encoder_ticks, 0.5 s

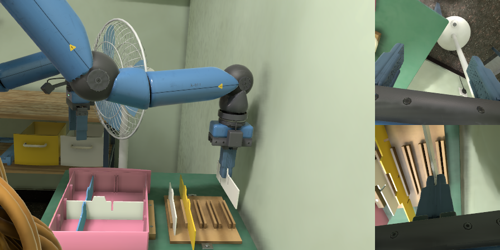R joints 5 31 65 0 -96 102, 615 -265 119, 0 1 -100, 95 -31 0, 2. L joints -20 -11 122 0 -111 20, 341 120 129, 0 0 -100, 0 100 0, 94. Torso joints 714. Base. Camera 110 -971 457, 47 85 -26, 88 -46 8
2110,2400,2790,2052,952,3214,2,1819,1924,3432,2048,788,2277,94,714,0,0,2048

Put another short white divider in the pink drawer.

2053,2232,3069,2051,838,2952,0,1819,1924,3431,2048,788,2277,94,714,0,0,2048
